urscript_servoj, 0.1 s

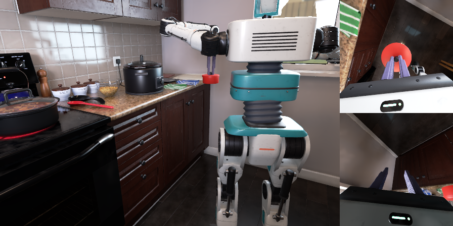R joints 71 41 -80 133 41 -85 71, 454 -81 980, 59 19 -79, -31 95 0, 59. L joints 117 50 -109 113 103 -84 -111, 429 220 1042, 7 1 -100, 15 -99 0, 16. Torso joints 400. Base. Camera -992 280 1226, 94 15 -31, 14 -99 -3
servoj([1.2411, 0.7122, -1.3996, 2.3296, 0.7236, -1.4911, 1.2447]) # right
rq_move(137) # right
servoj([2.0449, 0.8704, -1.8989, 1.9736, 1.7980, -1.4717, -1.9442]) # left
rq_move(222) # left
set_torso([0.400])
set_base([0.000, 0.000, 0.0000])

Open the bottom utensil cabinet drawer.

servoj([1.2407, 0.7125, -1.3997, 2.3282, 0.7237, -1.4895, 1.2438]) # right
servoj([2.0452, 0.8690, -1.8984, 1.9713, 1.7991, -1.4730, -1.9449]) # left
rq_move(254) # left
set_base([0.001, 0.000, 0.0131])
